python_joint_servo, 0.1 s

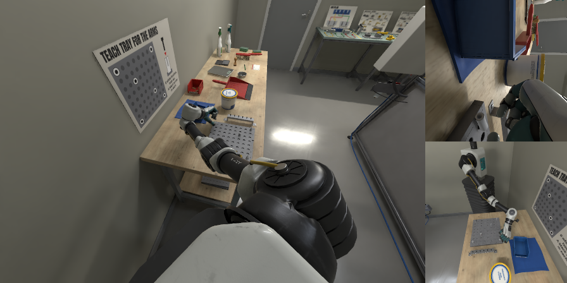R joints 43 13 37 -47 -77 33, 519 -519 943, -53 -47 -71, 67 -74 -1, 12, tips 17 28 106, 17 66 108, 6 43 74, -10 40 66, -22 39 60. Torso joints 444. Base. Head -43 50. Camera 50 -57 1542, 47 -43 -77, -68 -74 0
arm.servo_j([0.750, 0.235, 0.645, -0.813, -1.338, 0.574])
arm.gripper.move(0.012)
arm.move_thumb(0.017, 0.028, 0.106)
arm.move_index(0.017, 0.066, 0.108)
arm.move_middle(0.006, 0.043, 0.074)
arm.move_ring(-0.010, 0.040, 0.066)
arm.move_little(-0.022, 0.039, 0.060)
torso.move(0.444)
base.move(0.000, 0.000, 0.000)
head.move(-0.744, 0.875)

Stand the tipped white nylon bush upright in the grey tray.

arm.servo_j([0.750, 0.236, 0.637, -0.817, -1.328, 0.581])
arm.move_thumb(0.018, 0.027, 0.107)
arm.move_middle(0.006, 0.043, 0.073)
arm.move_ring(-0.010, 0.040, 0.065)
arm.move_little(-0.021, 0.039, 0.060)
